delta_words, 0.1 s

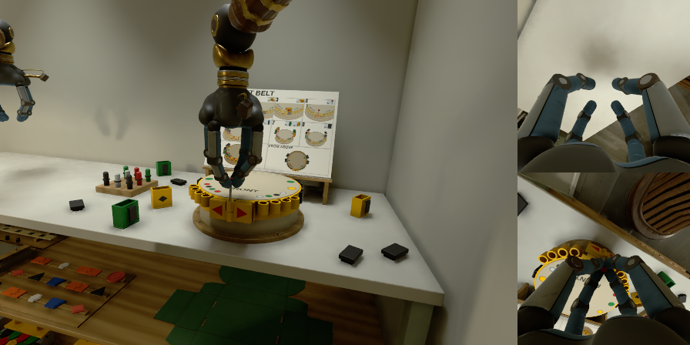R -50 156 548, 0 100 0, -87 0 49, 8, tips 0 -13 179, 14 0 178, 0 14 179, -13 0 178. L -888 87 1010, 0 100 0, 97 0 -23, 50, tips 0 35 179, 34 0 178, 0 -35 179, -35 0 179. Base. Camera 303, 1 25 97, 100 -4 0

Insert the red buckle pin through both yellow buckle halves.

R down 3 close 8t500511494i484501491m500482489r516499490 L right 0 open 1t500500500i500500500m500500500r500500500 B500500500
